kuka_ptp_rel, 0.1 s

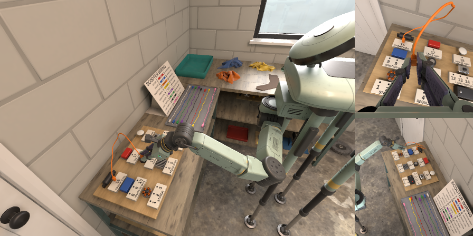R joints -90 90 62 86 93 71 -11, 752 431 212, 72 6 -69, 21 -97 13, 12. Torso joints 583. Base. Camera 439 808 812, 28 -71 -64, -94 -33 -5

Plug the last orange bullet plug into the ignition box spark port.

PTP_REL {A1 -0.50, A2 -3.13, A3 -0.10, A4 -0.84, A5 -0.55, A6 -2.51, A7 6.68}
GRIP(6.5)
